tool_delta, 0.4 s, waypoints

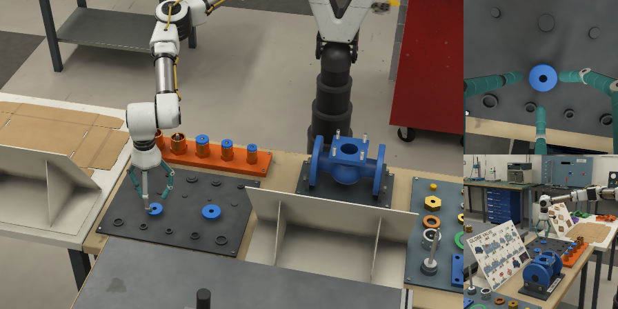R -254 1394 1450, 0 100 -1, 83 -1 -55, 57, tips 0 -35 200, 30 18 200, -30 18 200. Base. Camera 1445, -1 65 76, 100 2 0

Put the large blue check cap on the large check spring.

R503500539t500500500i500501500m500500500 B500500500
